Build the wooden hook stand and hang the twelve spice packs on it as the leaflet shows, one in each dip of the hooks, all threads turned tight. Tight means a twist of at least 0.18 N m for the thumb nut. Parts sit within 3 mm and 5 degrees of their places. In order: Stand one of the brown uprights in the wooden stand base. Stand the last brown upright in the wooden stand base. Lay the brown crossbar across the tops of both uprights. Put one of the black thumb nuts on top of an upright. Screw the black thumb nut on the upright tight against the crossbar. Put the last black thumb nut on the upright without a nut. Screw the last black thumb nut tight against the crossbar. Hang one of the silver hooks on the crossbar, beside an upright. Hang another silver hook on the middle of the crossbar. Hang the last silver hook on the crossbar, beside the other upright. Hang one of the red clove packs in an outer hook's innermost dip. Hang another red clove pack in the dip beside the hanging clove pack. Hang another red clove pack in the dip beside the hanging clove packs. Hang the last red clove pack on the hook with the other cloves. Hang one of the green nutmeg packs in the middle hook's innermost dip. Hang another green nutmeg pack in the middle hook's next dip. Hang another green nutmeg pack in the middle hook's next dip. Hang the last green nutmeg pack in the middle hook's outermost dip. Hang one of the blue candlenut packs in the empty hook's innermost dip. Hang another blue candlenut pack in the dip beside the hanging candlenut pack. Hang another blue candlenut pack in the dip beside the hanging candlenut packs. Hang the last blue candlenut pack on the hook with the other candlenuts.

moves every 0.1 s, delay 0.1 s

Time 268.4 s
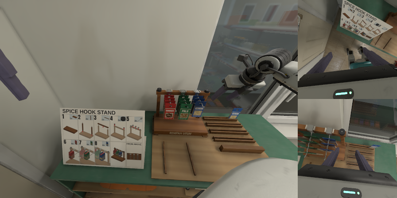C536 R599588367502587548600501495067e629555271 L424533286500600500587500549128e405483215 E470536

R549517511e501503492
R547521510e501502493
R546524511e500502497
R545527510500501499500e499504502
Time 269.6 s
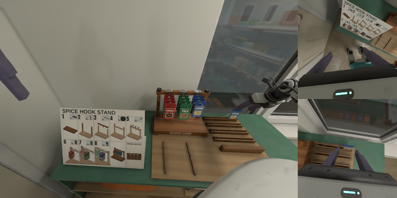C536 R653618379502588548600501494067e628557276 L424533286500600500587500549128e405483215 E470536

hold
hold
hold
hold
R500506503
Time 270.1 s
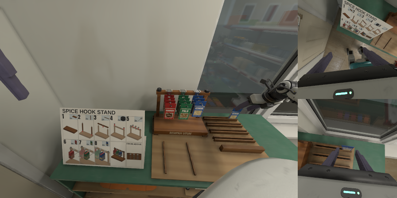C536 R654620381503588548600500494067e627556278 L424533286500600500587500549128e405483215 E470536

R500514507
R499522513
R500527515
R501523513
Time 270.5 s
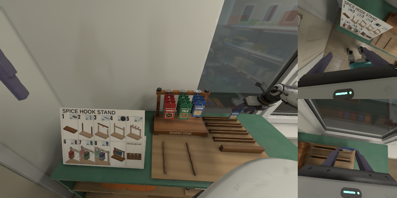C536 R654628385503588548600500494067e626555282 L424533286500600500587500549128e405483216 E470536

R502515509e491488520
Re495491511
R501502501
hold
